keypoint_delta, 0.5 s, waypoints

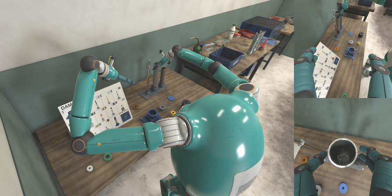R 118 661 1164, -52 79 33, 55 0 84, 81, tips 0 -50 145, 12 49 147, -12 49 147. L -112 469 689, 40 67 63, 84 0 -54, 126, tips 0 75 145, 12 -74 147, -12 -74 147. Base. Camera 921, 3 66 75, 100 -5 0

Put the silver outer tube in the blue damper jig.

R500500500507500511493500489t500506500i500493500m500493500 L500500500500500501500499501
